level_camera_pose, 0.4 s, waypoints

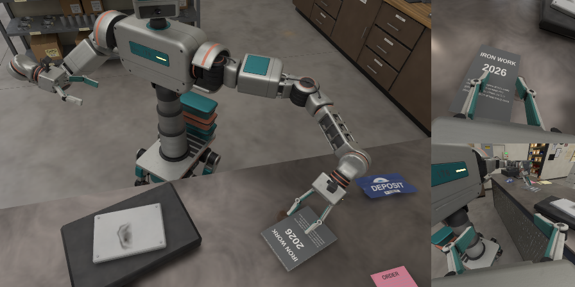R -484 716 924, 93 35 -13, -7 -18 -98, 144. L 318 891 472, -57 72 -39, -57 -1 82, 70. Camera 947, 2 73 68, 100 -3 0
R379679481593535487493482402144 L580723368443572461443499582070

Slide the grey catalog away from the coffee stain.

L580730363443572460442500582070
